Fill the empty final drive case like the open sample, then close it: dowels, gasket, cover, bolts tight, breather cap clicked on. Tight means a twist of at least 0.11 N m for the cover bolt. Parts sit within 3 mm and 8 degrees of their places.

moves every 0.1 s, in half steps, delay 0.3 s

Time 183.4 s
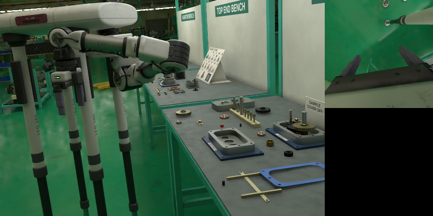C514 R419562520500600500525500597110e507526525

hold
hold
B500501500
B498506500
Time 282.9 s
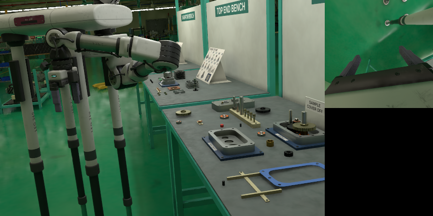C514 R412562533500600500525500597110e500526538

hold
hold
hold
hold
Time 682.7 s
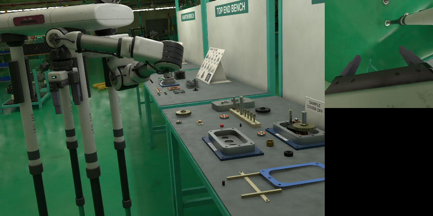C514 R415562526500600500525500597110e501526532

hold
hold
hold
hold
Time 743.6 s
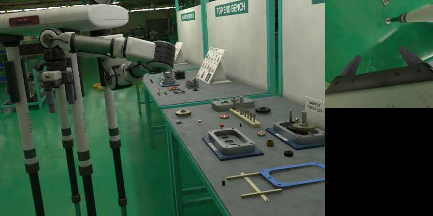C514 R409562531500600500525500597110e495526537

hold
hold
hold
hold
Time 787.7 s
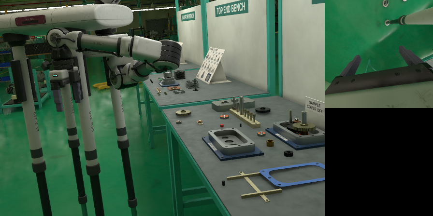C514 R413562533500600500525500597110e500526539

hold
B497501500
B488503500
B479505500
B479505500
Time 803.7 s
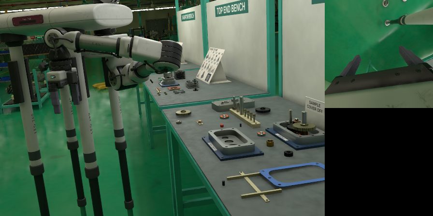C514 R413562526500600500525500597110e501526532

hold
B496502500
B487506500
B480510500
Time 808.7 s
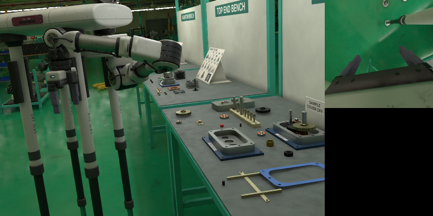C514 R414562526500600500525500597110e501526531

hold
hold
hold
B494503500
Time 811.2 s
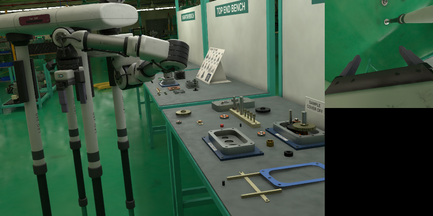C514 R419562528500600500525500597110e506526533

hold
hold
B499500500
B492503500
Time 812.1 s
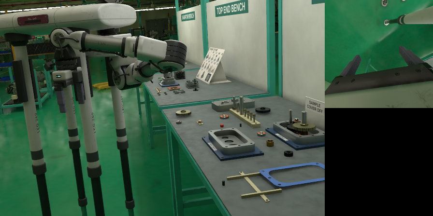C514 R415562531500600500525500597110e501526537

hold
hold
hold
hold
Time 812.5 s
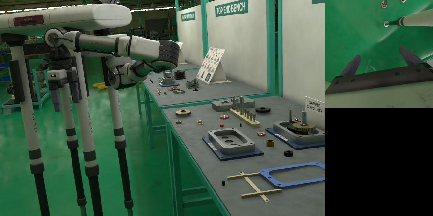C514 R412562533500600500525500597110e499526538

hold
hold
B501500500
B508497500
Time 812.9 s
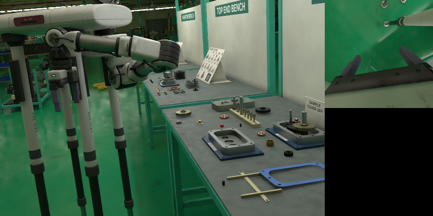C514 R412562533500600500525500597110e499526538

B518493500
B523491500
B517493500
hold
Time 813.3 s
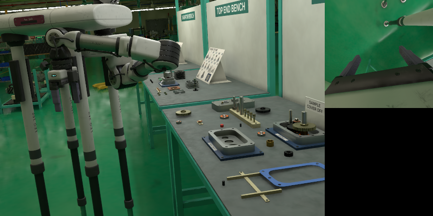C514 R414562532501600500525500597110e502526536

hold
hold
hold
hold
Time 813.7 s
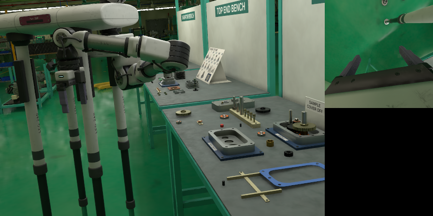C514 R420562527500600500525500597110e507526533

hold
hold
hold
B499500500
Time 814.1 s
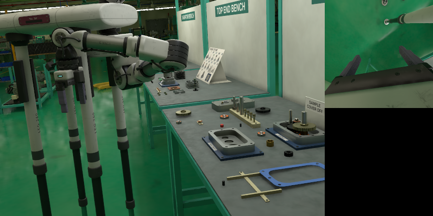C514 R419562528500600500525500597110e506526533

B493504500
B484509500
B480511500
B486508500
hold
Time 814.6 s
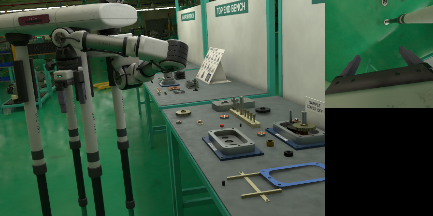C514 R418562528500600500525500597110e505526534

hold
hold
hold
hold
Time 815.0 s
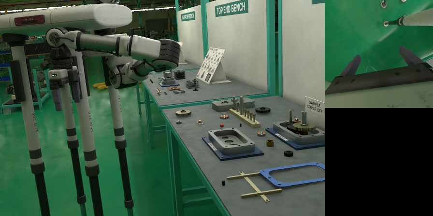C514 R413562533500600500525500597110e500526539

hold
hold
hold
B499500500
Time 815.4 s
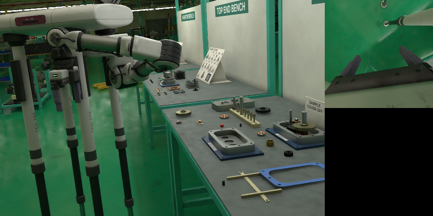C514 R413562533500600500525500597110e501526538

B491503500
B481507500
B476508500
B483506500
hold
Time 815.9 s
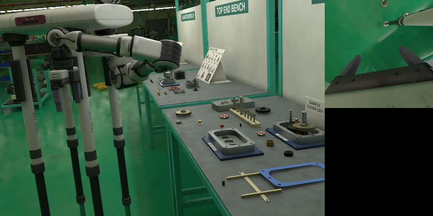C514 R413562533500600500525500597110e500526539

hold
hold
hold
hold
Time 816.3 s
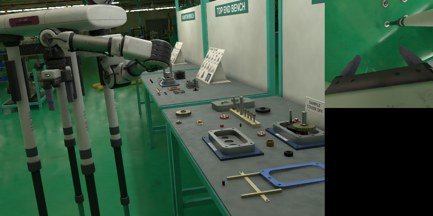C514 R406562538500600500525500597110e493526543

hold
hold
hold
B501499500
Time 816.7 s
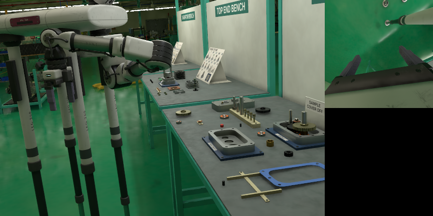C514 R406562538500600500525500597110e494526543

B508496500
B518491500
B522489500
B515492500
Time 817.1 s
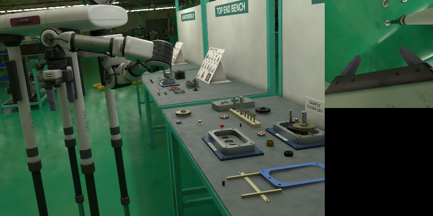C514 R407562537500600500525500597110e494526543

hold
hold
hold
hold
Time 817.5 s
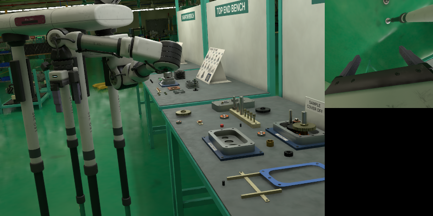C514 R413562532500600500525500597110e500526537

hold
hold
hold
hold
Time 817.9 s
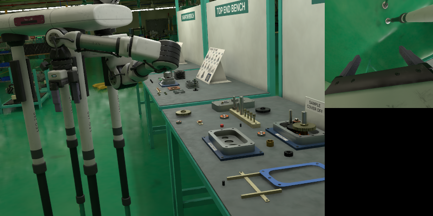C514 R413562532500600500525500597110e500526538

B501499500
B508496500
B518492500
B523490500
B518493500
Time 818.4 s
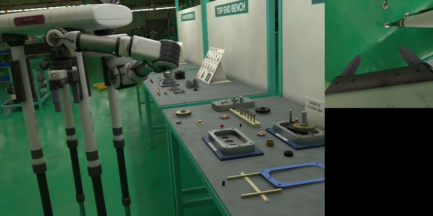C514 R413562532501600500525500597110e501526537

hold
hold
hold
hold
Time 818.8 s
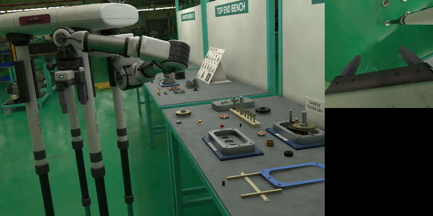C514 R420562526500600500525500597110e507526532

hold
hold
hold
hold
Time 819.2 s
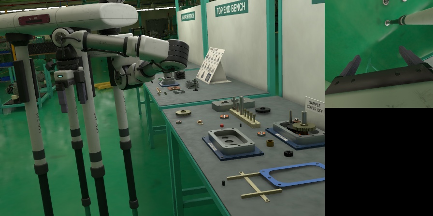C514 R419562527500600500525500597110e507526532

B499500500
B492503500
B481507500
B475509500
B481507500
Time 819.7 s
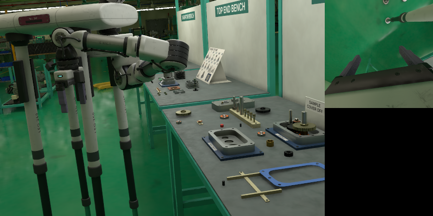C514 R419562527500600500525500597110e505526533

hold
hold
hold
hold
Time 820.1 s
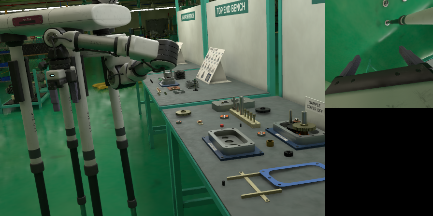C514 R411562533501600500525500597110e499526538

hold
hold
hold
B507497500
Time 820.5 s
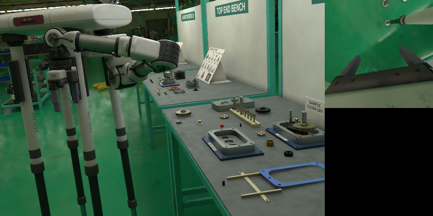C514 R412562532500600500525500597110e499526537

B517494500
B523492500
B518493500
hold
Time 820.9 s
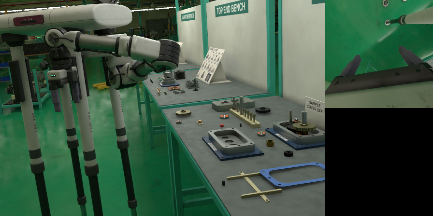C514 R414562530501600500525500597110e502526536

hold
hold
hold
hold
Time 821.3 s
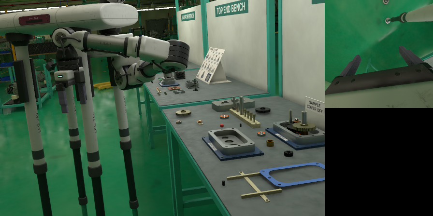C514 R419562527500600500525500597110e506526532

hold
hold
hold
hold
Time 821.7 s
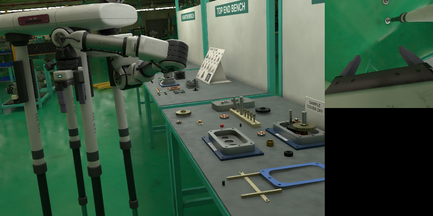C514 R419562527500600500525500597110e506526533

B493503500
B484508500
B478511500
B483508500
hold
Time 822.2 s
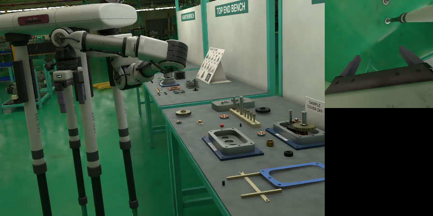C514 R418562528500600500525500597110e505526533

hold
hold
hold
hold
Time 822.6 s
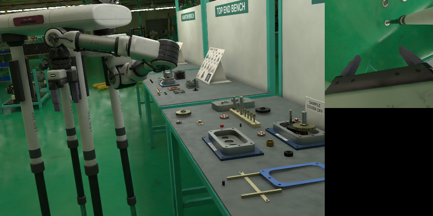C514 R412562533500600500525500597110e499526538

hold
hold
hold
hold
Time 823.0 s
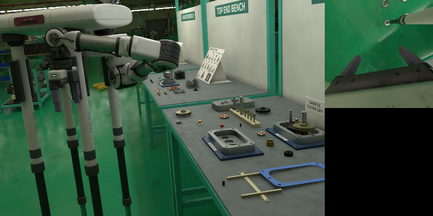C514 R412562532500600500525500597110e500526538

B493502500
B484506500
B479508500
B483506500
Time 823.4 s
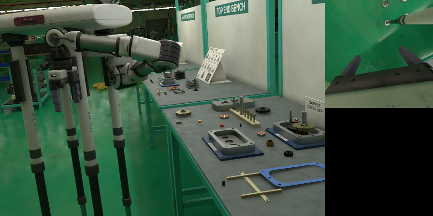C514 R412562533500600500525500597110e499526538

hold
hold
hold
hold
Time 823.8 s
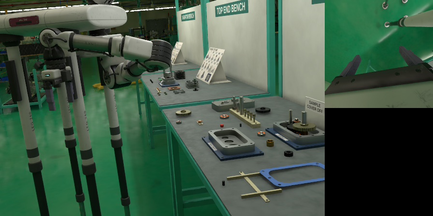C514 R405562537501600500525500597110e493526542

hold
hold
hold
B496501500
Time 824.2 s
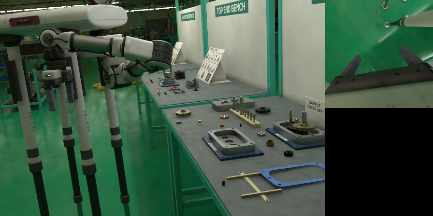C514 R406562537500600500525500597110e493526542

B488505500
B480508500
B480507500
hold
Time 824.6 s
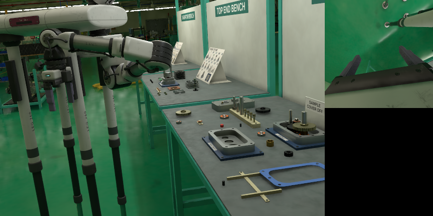C514 R406562537500600500525500597110e493526542

hold
hold
hold
hold
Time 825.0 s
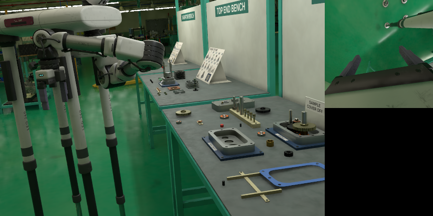C514 R400562541500600500525500597110e487526547

hold
hold
hold
hold
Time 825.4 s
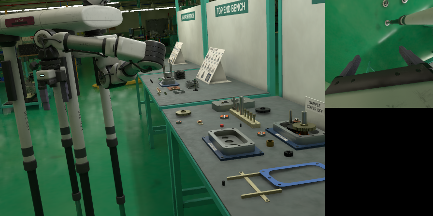C514 R400562541500600500525500597110e487526546

B501499500
B508493500
B517485500
B523480500
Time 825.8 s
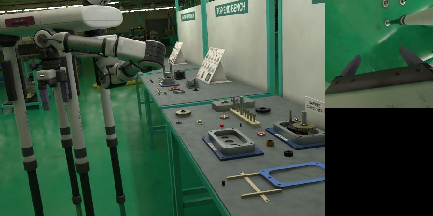C514 R400562541500600500525500597110e487526546

B521482500
B512490500
hold
hold
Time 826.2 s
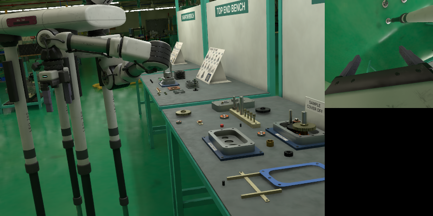C514 R406562532500600500525500597110e492526540

hold
hold
hold
hold
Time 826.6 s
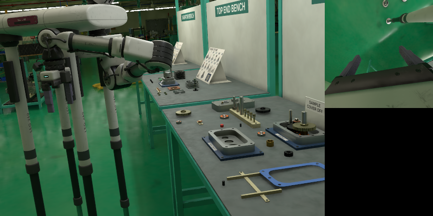C514 R407562531500600500525500597110e494526536

B502499500
B511497500
B521494500
B523493500
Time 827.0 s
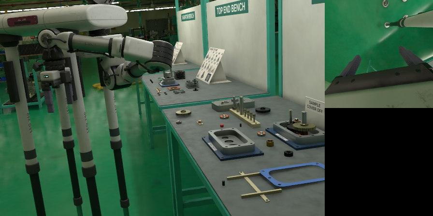C514 R407562531500600500525500597110e494526537

B513495500
hold
hold
hold
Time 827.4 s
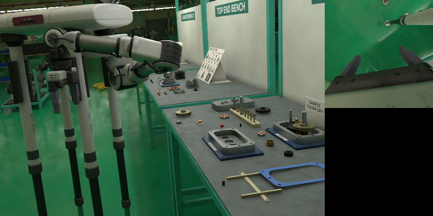C514 R415562526500600500525500597110e501526532

hold
hold
hold
hold
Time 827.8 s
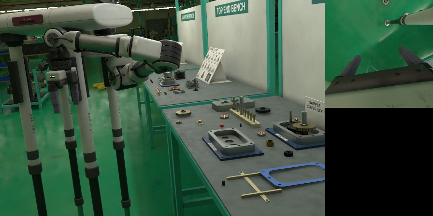C514 R414562527500600500525500597110e501526532

hold
B497501500
B488504500
B479507500
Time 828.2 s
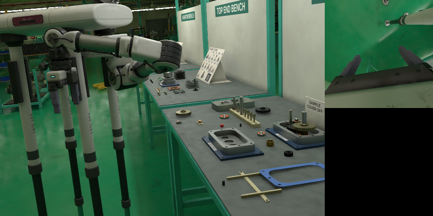C514 R413562527500600500525500597110e501526532

B479508500
B488504500
hold
hold
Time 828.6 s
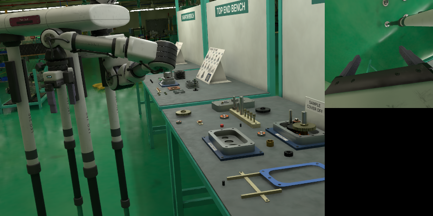C514 R408562530500600500525500597110e497526535

hold
hold
hold
hold
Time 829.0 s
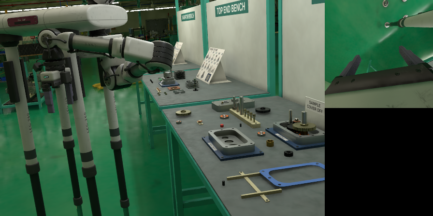C514 R407562531500600500525500597110e494526537

hold
hold
B504499500
B514495500
